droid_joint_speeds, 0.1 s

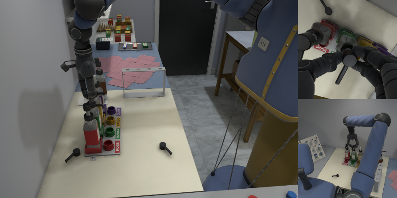R joints 120 17 -128 87 -66 28 -125, 872 -113 224, 1 -5 -100, 18 -98 5, 12, tips 0 -18 175, 15 18 176, -15 17 176. Torso joints 687. Base. Camera 848 684 710, -22 -80 -55, -96 26 0

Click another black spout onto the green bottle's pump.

[0.00, 0.00, 0.00, 0.00, 0.00, 0.00, 0.00, 1.00, 0.000, -0.071, 0.030, 0.000, 0.061, 0.020, 0.000, 0.056, 0.020, 0.000, 0.000, 0.000, 0.00]
